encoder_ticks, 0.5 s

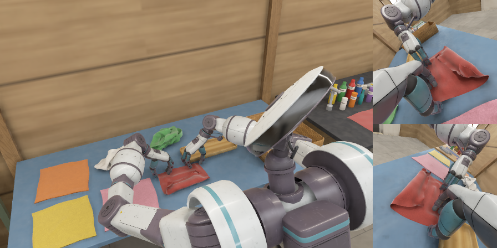R joints 82 26 -64 65 92 -69 -61, 817 -62 821, -1 -1 -100, 4 100 -1, 45, tips 21 25 153, 30 89 155, 6 91 154. L joints 77 27 -51 64 86 -76 -67, 822 128 821, 1 1 -100, -3 100 1, 46, tips 21 -25 153, 30 -90 155, 6 -91 154. Torso joints 481. Base. Camera -342 420 1898, 78 -30 -55, -38 -92 -4
2986,2341,1316,2784,3098,1267,1352,45,21,25,153,30,89,155,6,91,154,2922,2354,1466,2772,3027,1180,1284,46,21,-25,153,30,-90,155,6,-91,154,481,0,0,2048

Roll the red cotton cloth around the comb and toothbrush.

2988,2337,1311,2783,3089,1267,1358,30,21,33,153,30,79,155,6,83,155,2924,2349,1460,2771,3018,1180,1291,34,21,-31,153,30,-86,154,6,-85,154,481,0,0,2048
